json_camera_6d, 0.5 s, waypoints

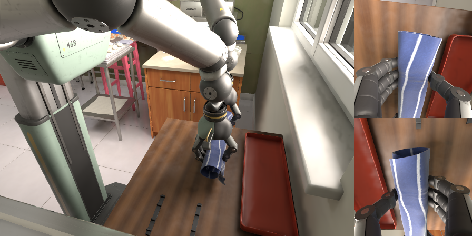R 112 112 662, 9 80 59, -96 -10 28, 40, tips 0 -31 144, 23 27 146, 0 27 147, -23 29 147. L 162 22 800, 5 87 48, 96 9 -27, 39, tips 0 32 145, 23 -27 146, 0 -25 146, -23 -28 147. Base. Camera 557, -2 -83 -55
{"right": {"position": [0.112, 0.112, 0.662], "rotation": [-0.284, 0.587, -0.758, -0.955, -0.103, 0.278], "gripper": 0.040, "thumb": [0.000, -0.031, 0.144], "index": [0.023, 0.027, 0.146], "middle": [0.000, 0.027, 0.147], "ring": [-0.023, 0.029, 0.147]}, "left": {"position": [0.162, 0.022, 0.800], "rotation": [0.281, -0.478, 0.832, 0.958, 0.094, -0.270], "gripper": 0.039, "thumb": [0.000, 0.032, 0.145], "index": [0.023, -0.027, 0.146], "middle": [0.000, -0.025, 0.146], "ring": [-0.023, -0.028, 0.147]}, "base": [0.000, 0.000, 0.000]}

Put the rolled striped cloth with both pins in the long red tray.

{"right": {"position": [0.184, 0.146, 0.601], "rotation": [-0.281, 0.591, -0.756, -0.942, -0.022, 0.333], "gripper": 0.025, "thumb": [0.000, -0.020, 0.142], "index": [0.023, 0.023, 0.146], "middle": [0.000, 0.021, 0.146], "ring": [-0.023, 0.022, 0.145]}, "left": {"position": [0.235, 0.055, 0.739], "rotation": [0.281, -0.480, 0.831, 0.948, 0.002, -0.319], "gripper": 0.025, "thumb": [0.000, 0.020, 0.143], "index": [0.023, -0.023, 0.146], "middle": [0.000, -0.019, 0.145], "ring": [-0.023, -0.020, 0.145]}, "base": [0.000, 0.000, 0.000]}
